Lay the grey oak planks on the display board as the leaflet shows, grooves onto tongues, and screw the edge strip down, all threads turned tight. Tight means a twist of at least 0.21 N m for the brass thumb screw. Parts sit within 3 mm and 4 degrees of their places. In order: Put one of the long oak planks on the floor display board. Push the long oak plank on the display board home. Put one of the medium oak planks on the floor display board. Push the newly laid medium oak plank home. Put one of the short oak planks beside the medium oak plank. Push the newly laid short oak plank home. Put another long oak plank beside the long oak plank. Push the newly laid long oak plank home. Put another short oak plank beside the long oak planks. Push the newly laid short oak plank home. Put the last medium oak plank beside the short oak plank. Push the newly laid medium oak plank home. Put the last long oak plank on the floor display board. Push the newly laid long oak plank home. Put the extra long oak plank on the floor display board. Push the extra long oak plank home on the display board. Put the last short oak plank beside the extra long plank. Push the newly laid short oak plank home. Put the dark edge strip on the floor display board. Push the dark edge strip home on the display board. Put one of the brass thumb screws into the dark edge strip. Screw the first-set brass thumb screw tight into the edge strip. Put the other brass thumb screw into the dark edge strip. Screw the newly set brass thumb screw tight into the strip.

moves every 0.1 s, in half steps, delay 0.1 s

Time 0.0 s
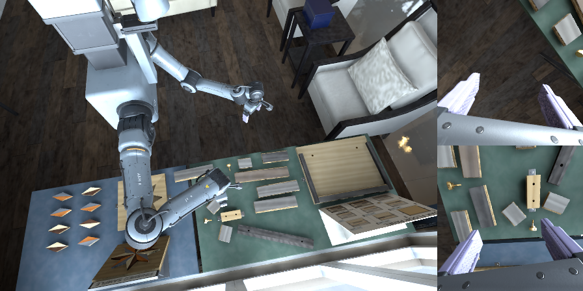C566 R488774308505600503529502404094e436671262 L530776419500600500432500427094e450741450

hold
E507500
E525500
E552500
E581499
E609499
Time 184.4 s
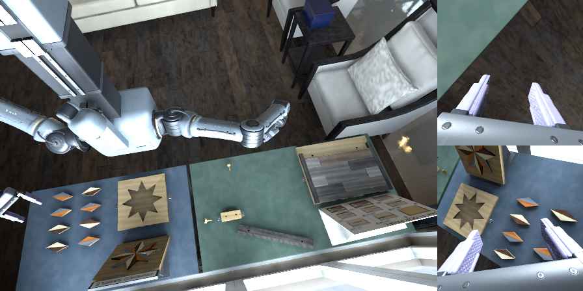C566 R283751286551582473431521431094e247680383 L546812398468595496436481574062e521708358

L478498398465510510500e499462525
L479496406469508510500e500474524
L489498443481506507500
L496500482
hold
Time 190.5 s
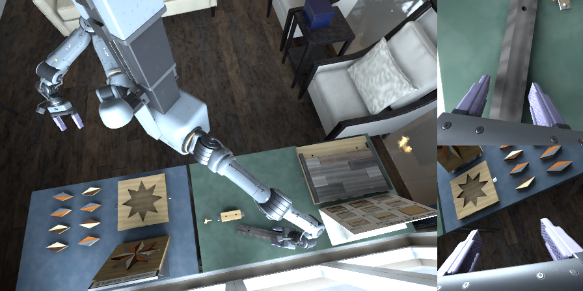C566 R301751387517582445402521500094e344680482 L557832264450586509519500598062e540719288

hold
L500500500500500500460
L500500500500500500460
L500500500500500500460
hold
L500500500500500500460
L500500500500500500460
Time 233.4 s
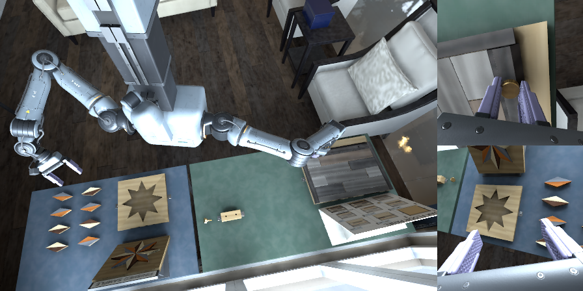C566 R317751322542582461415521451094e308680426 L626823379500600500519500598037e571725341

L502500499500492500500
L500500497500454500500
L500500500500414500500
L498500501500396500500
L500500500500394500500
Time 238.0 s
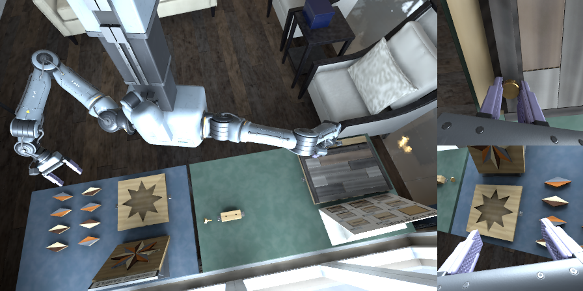C566 R317751322542582461415521451094e308680426 L626823379500600500466500406026e572712347

L503500500499606498500
L503500500500606500500
L503500500500606500500
L503500500500606500500
L503500500500608500500
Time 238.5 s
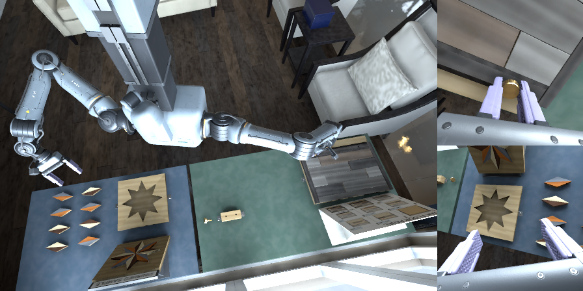C566 R317751322542582461415521451094e308680426 L626823379500600500402500480026e572716344

L503500500498606501500
L503500500500606500500
L503500500500606500500
L503500500500606500500
L503500500500608500500
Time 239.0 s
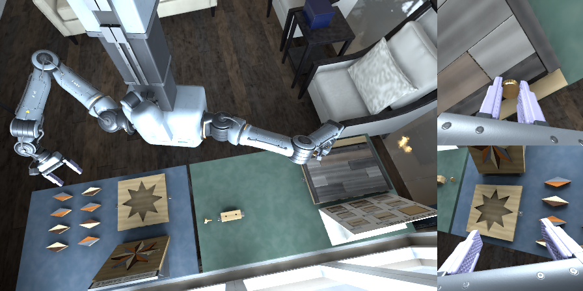C566 R317751322542582461415521451094e308680426 L626823379500600500432500573026e571720342

L503500500500606500500
L503500500500606500500
L503500500500606500500
L503500500500606500500
L503500500500600500500
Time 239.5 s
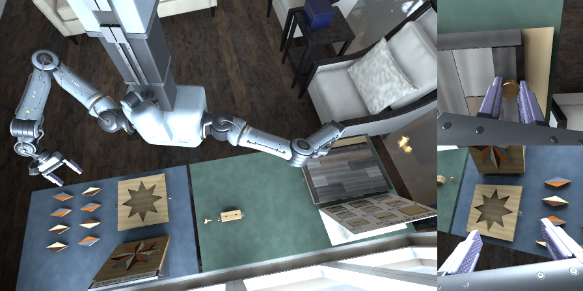C566 R317751322542582461415521451094e308680426 L626823379500600500527500596026e570726341

L503500500500562500500
hold
L503500500499504498500
hold
hold
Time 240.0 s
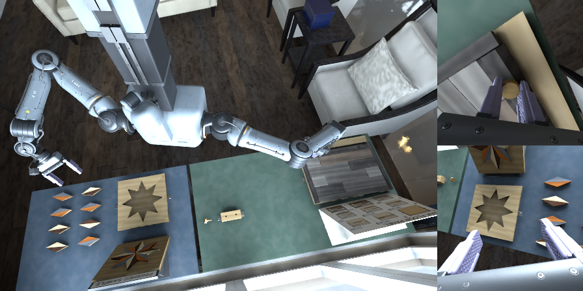C566 R317751322542582461415521451094e308680426 L626823379500600500553500585026e570727340

L503500500500498500511
hold
hold
hold
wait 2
L499500498500492500500
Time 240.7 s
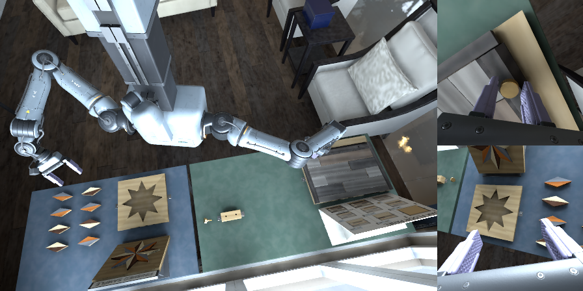C566 R317751323542582461415521451094e308680426 L626823379500600500552500585037e570727340

L499500498500456500500
L500500500500416500500
L501500502500398500500
L500500500500394500500
L500500500500394500500
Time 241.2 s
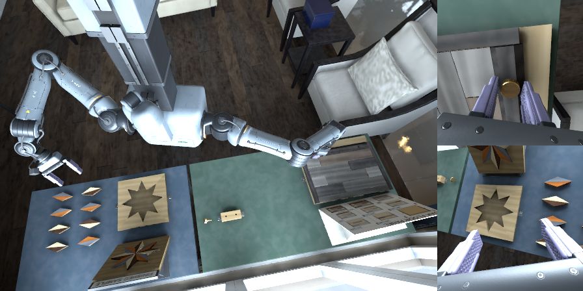C566 R317751323542582461415521451094e308680426 L626823379500600500491500600037e571724341

L500500500500394500500
L498500501500394500500
L500500500502396499500
L500500500500396500500
L502500499500394500500
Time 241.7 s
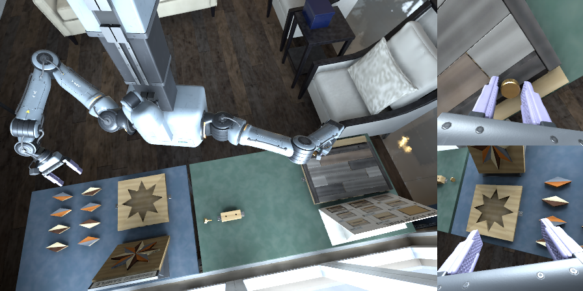C566 R317751323542582461415521451094e308680426 L626823379500600500410500544037e571719343

L501500502500394500500
L500500500500396500500
L498500501500396500500
L500500500500394500500
L500500500500394500500
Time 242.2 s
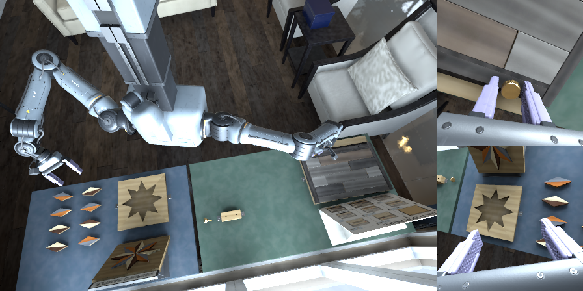C566 R317751322542582461415521451094e308680426 L626823379500600500415500447037e572715345

L500500500500394500500
L500500500500396500500
L500500500502396499500
L500500500500394500500
L500498497500396500500
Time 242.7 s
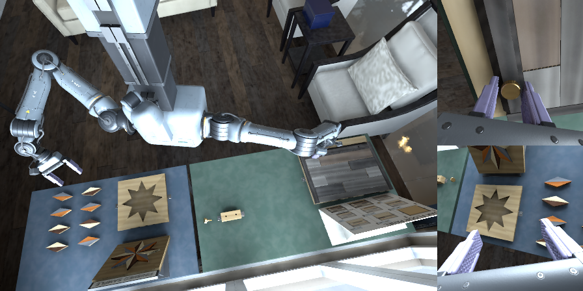C566 R317751323542582461415521451094e308680426 L626823379500600500501500400037e572710348

L501498502501396502500
L502500499500394500500
L500502500500394500500
L500500500500396500500
L500500500500396500500
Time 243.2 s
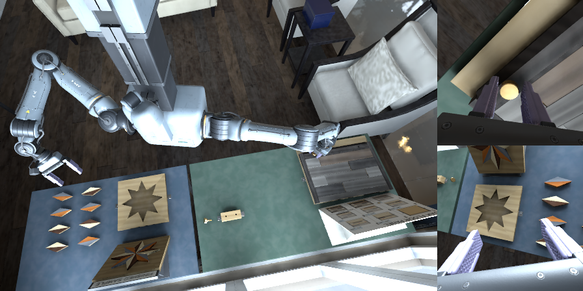C566 R317751322542582461415521451094e308680426 L626823379500600500586500448037e573707351

L500500500500402500500
L500500500500440500500
L500500500500480500500
hold
L500500500500500500463
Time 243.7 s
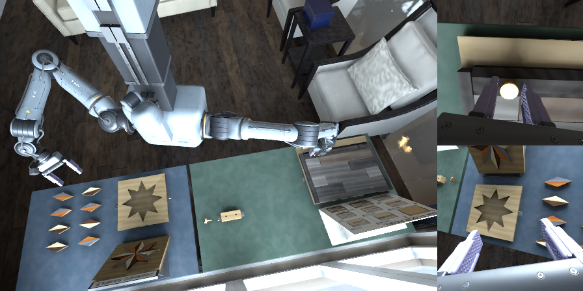C566 R317751322542582461415521451094e308680426 L626823379500600500600500503037e573705353

hold
hold
hold
hold
hold
L503498500500508500500
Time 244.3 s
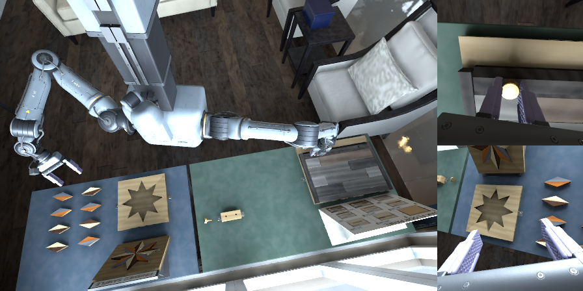C566 R317751322542582461415521451094e308680426 L626823379500600500600500503026e573705353

L503498500500546500500
L503498500502586499500
L503498500502604499500
L503498500500606500500
L503498500500606500500
